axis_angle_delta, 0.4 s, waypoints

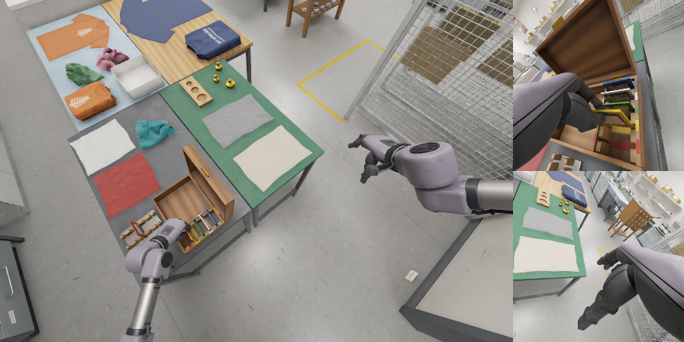R 482 -321 1237, 0 0 -100, 100 0 0, 96, tips 15 -12 123, 26 105 124, 5 106 125, -16 106 122, -40 102 103. L 341 284 921, 7 -8 -99, -93 36 -10, 0, tips 14 -41 124, 21 -53 125, 5 -45 62, -12 -43 56, -28 -40 51. Base. Camera 220 -2 1772, 41 -1 -91, -3 -100 0

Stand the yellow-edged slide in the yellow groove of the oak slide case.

right position: 0.0 0.0 0.0
left position: 0.0 0.0 -0.6; thumb: 0.6 -1.5 -0.6; index: -0.1 1.6 -0.8; middle: 0.0 0.0 0.0; ring: 0.0 0.0 0.0; little: 0.0 0.0 0.0
base: 0.0 0.0 0.0
